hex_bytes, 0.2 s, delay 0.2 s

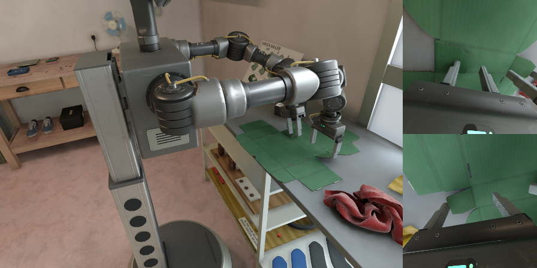R 437 605 817, 0 100 0, -38 0 92, 101. L 376 624 971, 13 94 -30, 36 -33 -87, 46. Base. Camera 654, -4 53 85, 100 7 0

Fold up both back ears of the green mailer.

7FD8B07C47587F880761A7FD80780280080080095A800800800
